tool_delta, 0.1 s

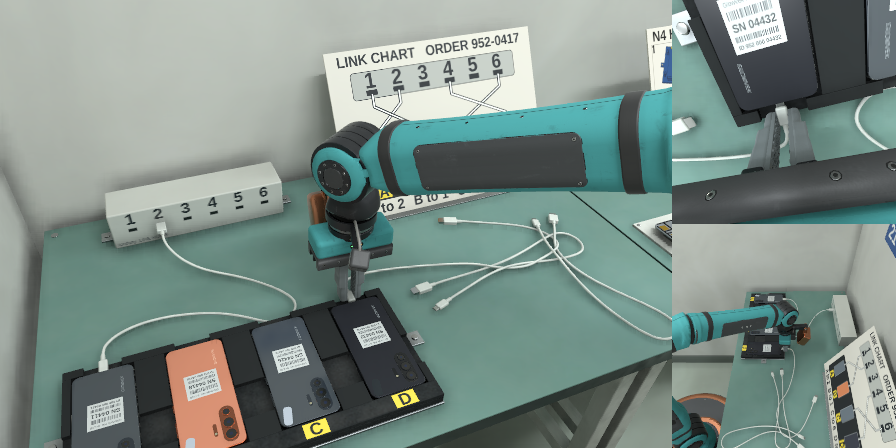R 20 585 584, -1 100 -1, -95 -1 -32, 11. Camera 1433, 0 62 79, 100 0 0

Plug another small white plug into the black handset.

R503501500500501497489
